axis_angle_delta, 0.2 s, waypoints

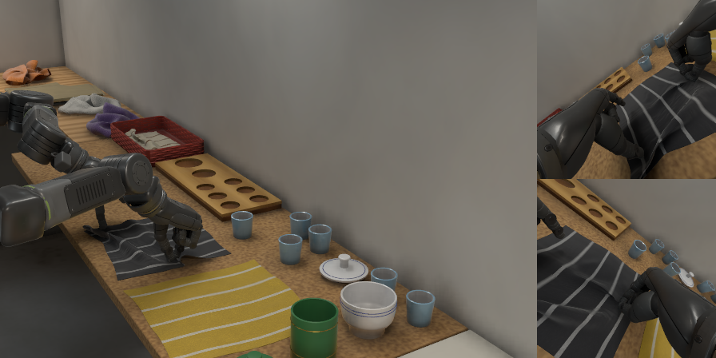R 338 -452 14, 2 11 -99, 98 -20 0, 0, tips 16 37 124, 18 48 124, 7 45 63, -10 43 56, -22 42 51. L 354 -277 39, 17 -18 -97, -90 36 -23, 62, tips 15 6 124, 15 -99 125, 7 -43 74, -9 -40 66, -21 -39 59. Base. Camera -380 -1375 602, 68 65 -35, 69 -72 0

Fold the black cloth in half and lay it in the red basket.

right position: 0.0 -0.1 -0.4; rotation: -0.45 0.74 -0.51 0.2; thumb: 0.2 2.9 -1.3; index: 0.4 -2.3 -1.3; middle: 0.0 0.0 0.1; ring: 0.0 0.0 0.0; little: 0.0 0.0 0.0
left position: 0.0 0.0 0.0; rotation: 0.64 0.77 -0.01 0.5; gripper: 5.5; thumb: 0.0 -0.7 0.0; index: 0.0 0.6 0.0; middle: 0.0 0.0 -0.1; ring: 0.0 0.0 0.0; little: 0.0 0.0 0.0
base: 0.0 0.0 0.0
